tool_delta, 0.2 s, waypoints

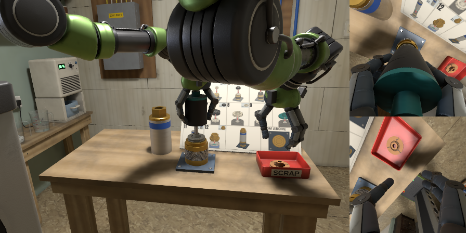R 265 246 583, 0 100 0, 51 0 -86, 59, tips 0 -39 145, 12 38 146, -12 38 146. L 59 215 703, 0 100 0, 99 0 16, 60, tips 0 38 145, 12 -39 147, -12 -38 146. Base. Camera 1177, -1 29 96, 100 4 0

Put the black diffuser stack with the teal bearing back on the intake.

R500500500500500500501t500500500i500500500m500501500 L500500520500500500485t500481496i500516497m500515497 B500500500
